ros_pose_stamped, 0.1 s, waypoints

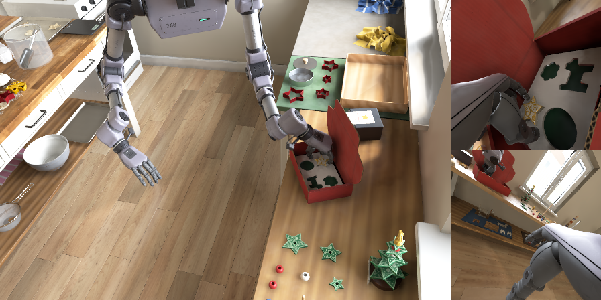R 374 -262 44, 19 18 -96, 72 64 26, 96, tips 15 -12 123, 26 105 124, 5 106 125, -16 106 122, -40 102 103. L 439 406 28, -16 13 -98, -50 -86 -4, 37, tips 15 -10 124, 24 -80 126, 5 -44 73, -11 -40 65, -27 -38 59. Base. Camera 1420 -11 1138, -71 4 -70, 16 98 -10
right_pose: {position: {x: 0.3736, y: -0.2619, z: 0.0444}, orientation: {x: 0.407, y: 0.904, z: 0.122, w: 0.052}}
right_gripper: {position: 0.0960}
right_thumb: {thumb_x: 0.0150, thumb_y: -0.0121, thumb_z: 0.1231}
right_index: {index_x: 0.0259, index_y: 0.1054, index_z: 0.1244}
right_middle: {middle_x: 0.0050, middle_y: 0.1063, middle_z: 0.1253}
right_ring: {ring_x: -0.0161, ring_y: 0.1062, ring_z: 0.1217}
right_little: {little_x: -0.0397, little_y: 0.1020, little_z: 0.1032}
left_pose: {position: {x: 0.4388, y: 0.4061, z: 0.0279}, orientation: {x: -0.961, y: 0.256, z: 0.095, w: 0.045}}
left_gripper: {position: 0.0372}
left_thumb: {thumb_x: 0.0145, thumb_y: -0.0098, thumb_z: 0.1240}
left_index: {index_x: 0.0235, index_y: -0.0803, index_z: 0.1256}
left_middle: {middle_x: 0.0050, middle_y: -0.0437, middle_z: 0.0729}
left_ring: {ring_x: -0.0113, ring_y: -0.0400, ring_z: 0.0648}
left_little: {little_x: -0.0270, little_y: -0.0376, little_z: 0.0588}
base: {forward: 0.0000, left: 0.0000, turn_left: 0.000}

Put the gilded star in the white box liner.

right_pose: {position: {x: 0.3736, y: -0.2620, z: 0.0445}, orientation: {x: 0.407, y: 0.904, z: 0.122, w: 0.052}}
right_thumb: {thumb_x: 0.0150, thumb_y: -0.0120, thumb_z: 0.1231}
left_pose: {position: {x: 0.4387, y: 0.4059, z: 0.0276}, orientation: {x: -0.962, y: 0.252, z: 0.095, w: 0.044}}
left_gripper: {position: 0.0411}
left_thumb: {thumb_x: 0.0151, thumb_y: -0.0070, thumb_z: 0.1240}
left_index: {index_x: 0.0240, index_y: -0.0820, index_z: 0.1256}
left_middle: {middle_x: 0.0050, middle_y: -0.0437, middle_z: 0.0730}
left_ring: {ring_x: -0.0113, ring_y: -0.0400, ring_z: 0.0654}
left_little: {little_x: -0.0270, little_y: -0.0376, little_z: 0.0585}
base: {forward: 0.0000, left: 0.0004, turn_left: 0.000}
